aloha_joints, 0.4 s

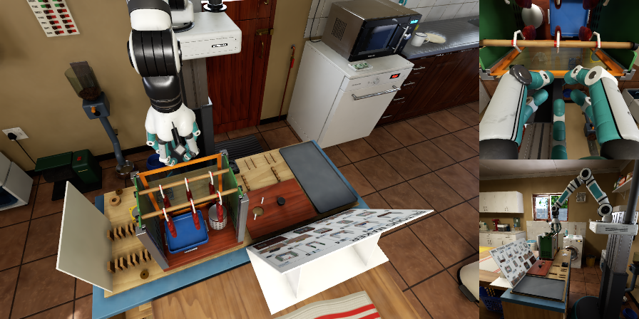R joints 10 26 112 -2 44 134, 530 -91 326, -5 -2 -100, -80 -60 5, 35, tips 0 -26 147, 24 -8 147, 15 21 147, -15 20 146, -24 -8 147. Torso joints 987. Base. Camera 940 -98 757, -60 25 -76, 35 94 4
[0.182, 0.457, 1.958, -0.034, 0.771, 2.341, 0.22, 0.000, -0.026, 0.147, 0.024, -0.008, 0.147, 0.015, 0.021, 0.147, -0.015, 0.020, 0.146, -0.024, -0.008, 0.147, 0.987, 0.000, 0.000, 0.000]

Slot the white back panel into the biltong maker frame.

[0.231, 0.483, 1.914, -0.034, 0.790, 1.802, 0.22, 0.000, -0.025, 0.147, 0.025, -0.008, 0.146, 0.016, 0.021, 0.147, -0.015, 0.021, 0.146, -0.024, -0.008, 0.147, 0.987, 0.000, 0.000, 0.000]
